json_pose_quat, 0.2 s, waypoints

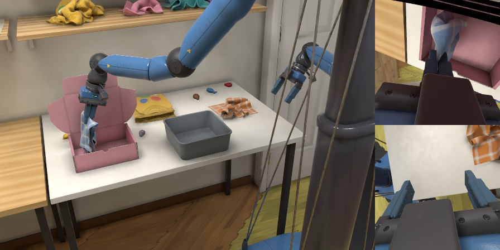R 413 -147 905, 0 57 -82, 100 0 0, 94. L 459 676 944, -1 34 -94, 0 -94 -34, 7. Base. Camera -831 763 1584, 82 -31 -48, -37 -93 -3
{"right": {"position": [0.413, -0.147, 0.905], "rotation": [0.211, -0.674, -0.675, -0.214], "gripper": 0.094}, "left": {"position": [0.459, 0.676, 0.944], "rotation": [0.173, -0.985, 0.001, 0.005], "gripper": 0.007}, "base": [0.000, 0.000, 0.000]}

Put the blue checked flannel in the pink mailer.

{"right": {"position": [0.413, -0.148, 0.905]}, "left": {"position": [0.460, 0.682, 0.930], "rotation": [0.175, -0.985, 0.000, 0.002], "gripper": 0.006}}
